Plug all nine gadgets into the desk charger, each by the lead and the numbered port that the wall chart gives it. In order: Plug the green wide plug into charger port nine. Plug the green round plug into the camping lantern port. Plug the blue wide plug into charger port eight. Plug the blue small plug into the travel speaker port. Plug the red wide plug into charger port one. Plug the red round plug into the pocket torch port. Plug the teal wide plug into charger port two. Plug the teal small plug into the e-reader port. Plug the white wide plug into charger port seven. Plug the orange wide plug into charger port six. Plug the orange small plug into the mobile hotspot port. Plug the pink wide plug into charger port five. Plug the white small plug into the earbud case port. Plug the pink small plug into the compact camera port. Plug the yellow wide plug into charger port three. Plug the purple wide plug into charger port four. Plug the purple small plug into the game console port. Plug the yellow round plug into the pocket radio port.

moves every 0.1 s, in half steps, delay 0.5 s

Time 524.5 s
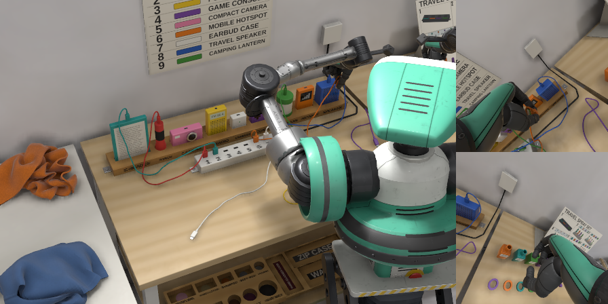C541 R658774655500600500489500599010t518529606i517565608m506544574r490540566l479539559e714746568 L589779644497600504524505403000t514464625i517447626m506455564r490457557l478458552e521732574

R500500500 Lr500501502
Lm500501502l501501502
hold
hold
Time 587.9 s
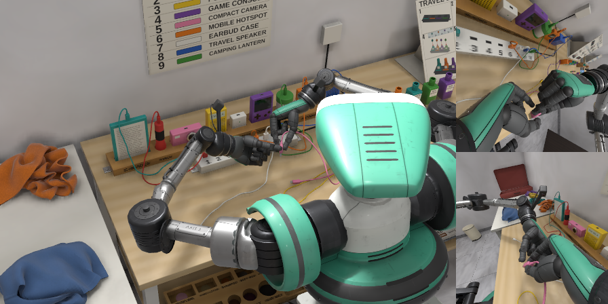C541 R538784579489569428401500515000t514537625i516556626m507545563r490542557l478542552e643760575 L537785578598500481487426435014t515473624i515432626m507457569r490460561l478461555e458764489

L483510491
R500500500 L474512489
R498500504503504497500 L454514491501500501500
R494502508507510493500 L438514495501500504500
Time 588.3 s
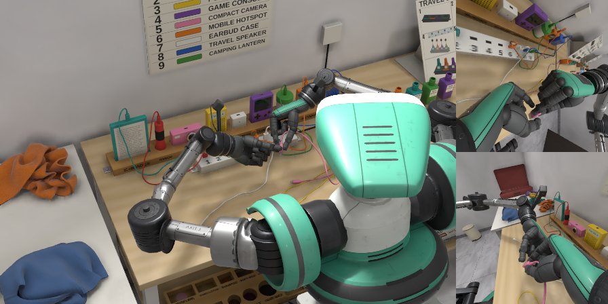C541 R538784579489569428401500515000t514537625i516556626m507545563r490542556l478542551e643760575 L537785578598500481487426434014t515474624i515433625m507457574r490460566l478461559e458764489

R488504517515520489500 L426510503504502510500
R485508522519528485500 L423504514506504519500e497478506
R481508529525534483500 L431494526510504532500
R478512535529540478500e498452504 L444488533513504540500
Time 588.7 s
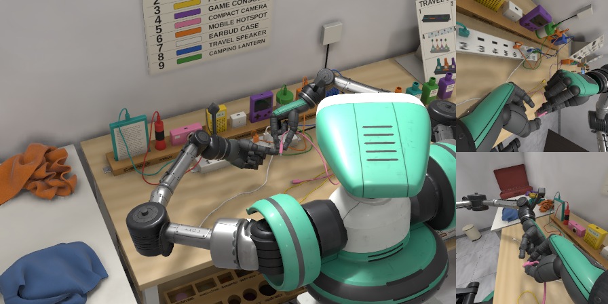C541 R538784579489569428401500515000t514537625i516556626m507545563r490542556l478542551e643760575 L533787577598500481487426434014t515474624i515433625m507457574r490460566l478461559e458765487

R475512537531544477500 L452484536514506547500
R475510537532544476500 L456482538515506549500
R473512536532542476500 L459482538515506551500
R472512537533542477500 L460484540515506551500
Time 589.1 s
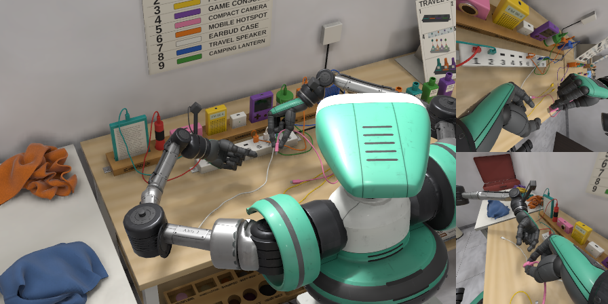C541 R536786583485577438405506530000t514537625i516556626m507545563r490542556l478542551e644756575 L518790578597510480493427432014t515474624i515433625m507457574r490460566l478461559e457763485

R470512536532544479500 L460484540516506553500
R472512537532544479500 L462484538518506552500
R472514537531542477500e425466502 L460484537517506550500
R472516540528538480500e419472498 L463484537517506550500
